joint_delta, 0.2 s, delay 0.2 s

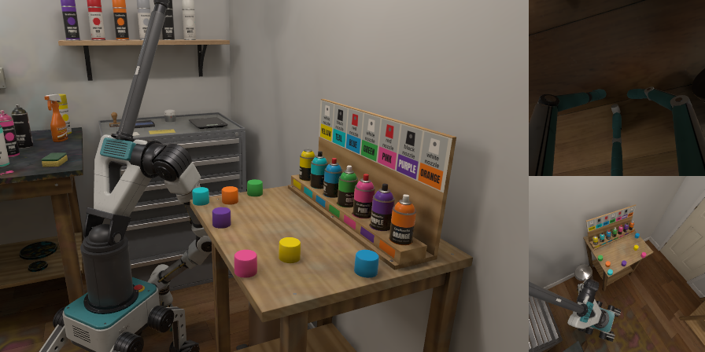R joints 54 9 -121 69 21 -50 13, 312 28 24, 1 0 -100, -9 100 0, 39, tips 0 -27 200, 22 13 200, -22 13 199. Torso joints 43. Base. Camera -934 -1123 1364, 84 43 -33, 45 -89 1

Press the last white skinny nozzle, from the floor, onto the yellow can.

R501495501494507501495501i500500500m498501501 B500500500
